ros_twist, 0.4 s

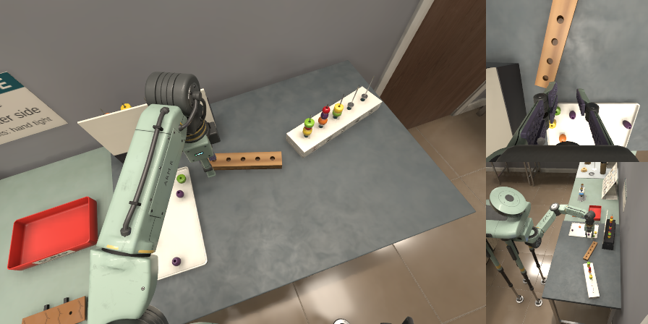R 698 159 958, 0 -1 -100, -100 6 0, 34. Base. Camera 382 125 1486, 48 -8 -88, -34 -94 -10

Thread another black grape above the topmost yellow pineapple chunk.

twist: {linear: {x: -0.020, y: 0.203, z: -0.063}, angular: {x: 0.01, y: -0.01, z: -0.10}}
gripper: {position: 0.034}
cmd_vel: {linear: {x: 0.000, y: 0.000}, angular: {z: 0.000}}
